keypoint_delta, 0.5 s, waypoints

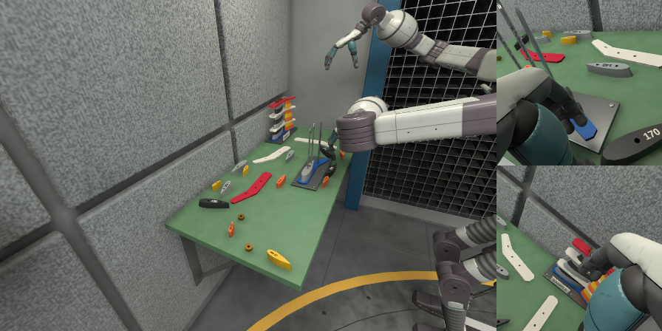R 490 155 1298, 0 100 -1, -93 0 36, 119, tips 22 -14 152, 34 130 154, 9 130 154. L 439 525 1084, -7 96 26, 97 0 25, 47, tips 22 -25 153, 33 -91 155, 9 -92 155. Base. Camera 1422, -4 49 87, 100 8 0

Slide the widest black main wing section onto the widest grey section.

R500501500501500500501500500t500500500i500499500m500500500 L486530560493500503503500501t500500500i500501500 B500500500
